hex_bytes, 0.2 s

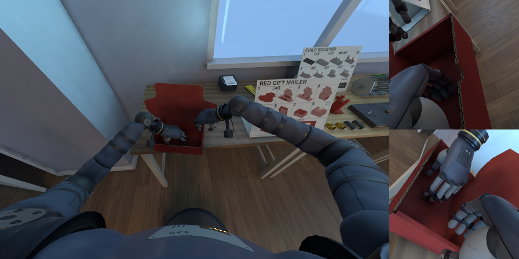R 49 494 394, 1 98 22, -98 -4 21, 31, tips 13 24 124, 21 70 125, 4 69 125, -13 67 122, -27 70 109. L -100 588 364, 0 100 1, -98 0 -18, 56, tips 12 -13 124, 20 -85 125, 3 -83 125, -12 -85 122, -27 -87 109. Base. Head 5 52. Camera 1405, 0 79 62, 100 0 0

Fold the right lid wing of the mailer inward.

8017367997B6920A3C947800800800800800800800800800800837802800825801800800800800800800675800800800800800800800800800800800800800800800800800800800800
